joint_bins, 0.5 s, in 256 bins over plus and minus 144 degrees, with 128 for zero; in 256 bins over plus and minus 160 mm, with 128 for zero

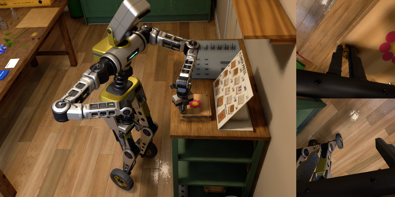R joints 90 89 -98 131 -95 84 -137, 300 -340 124, 0 0 -100, 0 -100 0, 110. L joints 80 14 -93 90 80 -84 -137, 422 1 73, 0 0 -100, 56 83 0, 13. Torso joints 463. Base. Camera 970 -1070 1253, -44 60 -67, 84 53 -8

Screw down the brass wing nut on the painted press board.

128 128 128 128 128 128 128 255 129 128 126 128 129 129 110 0 128 128 128 128
